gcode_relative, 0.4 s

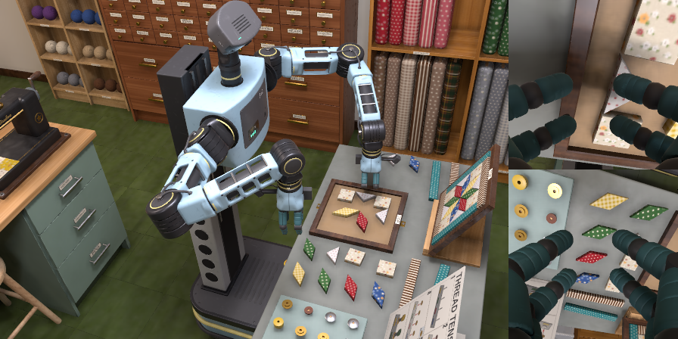R 350 -337 262, 0 0 -100, -27 96 0, 30, tips 19 -23 131, 19 23 131, -19 23 131, -19 -23 131. L 462 98 46, 0 0 -100, 21 -98 0, 26, tips 19 21 109, 19 -21 109, -19 -21 109, -19 21 109. Base. Camera 704 -1212 1250, -35 68 -64, 92 38 -10

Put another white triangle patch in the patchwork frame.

T1 G91 G1 X-0.1 Y0.4 Z0.2 A0.0 B0.0 C0.0 S30.1
T2 G91 G1 X19.4 Y80.8 Z1.5 A0.0 B0.3 C31.3 S25.7
